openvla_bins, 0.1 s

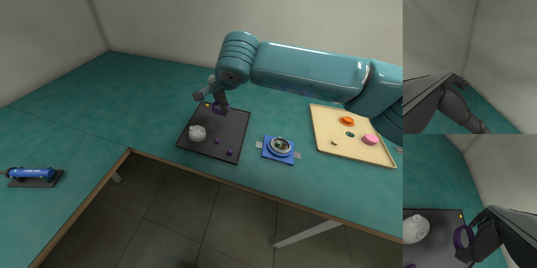R 59 -92 508, 19 59 79, -26 -74 62, 34, tips 15 12 124, 16 77 125, 6 44 63. L -112 -262 200, 52 -10 85, 76 51 -40, 96, tips 15 12 123, 21 -106 124, 4 -106 125. Base. Camera 407, 0 -66 -75

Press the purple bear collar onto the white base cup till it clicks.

134 132 126 128 119 118 50 128 128 128 128 128 128 128 128 128 128 128 128 128 128 128 255 128 128 128 128 128 128 128 128 128 128 128 128
